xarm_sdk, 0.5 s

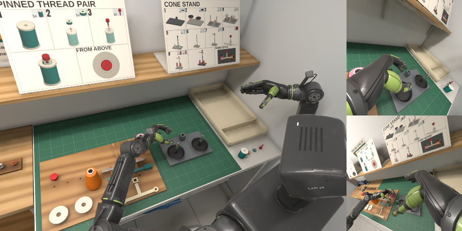R 357 -283 1183, 16 90 -42, 98 -17 0, 96, tips 15 -12 123, 21 106 124, 4 106 125, -13 107 122, -28 104 102. L 491 2 945, -33 -82 -47, -92 39 -2, 43, tips 15 -18 124, 24 -76 126, 6 -76 125, -10 -40 66, -22 -39 60. Base. Camera 43 415 1681, 53 -48 -70, -56 -81 14
right.set_servo_cartesian([357.0, -282.7, 1183.3, 179.8, -65.4, 80.1])
right.set_gripper_position(850)
right.move_thumb(15.0, -12.0, 123.1)
right.move_index(21.1, 105.7, 124.2)
right.move_middle(4.0, 106.2, 125.3)
right.move_ring(-12.5, 106.7, 121.6)
right.move_little(-28.1, 104.4, 102.2)
left.set_servo_cartesian([491.3, 2.2, 945.4, -177.8, -61.7, -114.6])
left.set_gripper_position(382)
left.move_thumb(15.4, -17.9, 124.3)
left.move_index(23.9, -75.9, 125.7)
left.move_middle(6.3, -76.2, 125.1)
left.move_ring(-9.8, -40.2, 65.9)
left.move_little(-21.5, -38.9, 59.7)
base.move(0.0, 0.0, 0.0)

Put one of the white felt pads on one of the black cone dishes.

right.set_servo_cartesian([357.3, -283.0, 1182.8, 179.9, -65.3, 80.0])
right.move_thumb(14.9, -11.9, 123.1)
right.move_index(21.1, 105.6, 124.3)
right.move_middle(3.9, 106.2, 125.3)
right.move_ring(-12.6, 106.7, 121.6)
right.move_little(-28.2, 104.3, 102.2)
left.set_servo_cartesian([511.6, 42.7, 983.2, -173.1, -70.0, -99.4])
left.move_thumb(15.4, -17.7, 124.3)
left.move_index(23.9, -76.0, 125.7)
left.move_middle(6.3, -76.3, 125.1)
left.move_little(-21.3, -39.0, 59.5)
base.move(-0.1, 0.2, 0.0)
